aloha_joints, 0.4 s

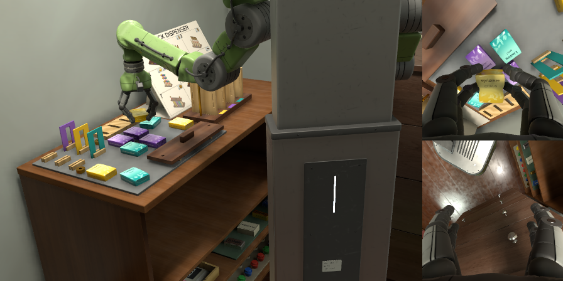R joints 0 -33 53 97 110 159 81, 369 -195 149, -1 0 -100, 87 50 0, 126, tips 18 -74 147, 18 74 147, -18 74 147, -18 -74 147. L joints 52 -21 52 78 132 133 4, 314 485 111, 5 3 -100, -25 97 1, 32, tips 18 24 146, 18 -24 146, -18 -26 147, -18 26 146. Torso joints 767. Base. Camera -1165 267 672, 91 0 -41, -3 -100 -7
[0.905, -0.374, 0.906, 1.362, 2.308, 2.329, 0.062, 0.26, 0.018, 0.024, 0.146, 0.018, -0.024, 0.146, -0.018, -0.026, 0.147, -0.018, 0.026, 0.146, -0.006, -0.576, 0.923, 1.687, 1.926, 2.777, 1.407, 1.00, 0.018, -0.074, 0.147, 0.018, 0.074, 0.147, -0.018, 0.074, 0.147, -0.018, -0.074, 0.147, 0.767, 0.000, 0.000, 0.000]

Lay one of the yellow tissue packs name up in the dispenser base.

[0.637, -0.321, 0.932, 1.379, 2.179, 2.485, 0.425, 0.25, 0.018, 0.024, 0.146, 0.018, -0.024, 0.147, -0.018, -0.023, 0.146, -0.018, 0.025, 0.146, -0.006, -0.576, 0.922, 1.687, 1.927, 2.777, 1.407, 1.00, 0.018, -0.074, 0.147, 0.018, 0.074, 0.147, -0.018, 0.074, 0.147, -0.018, -0.074, 0.147, 0.767, 0.000, 0.000, 0.000]
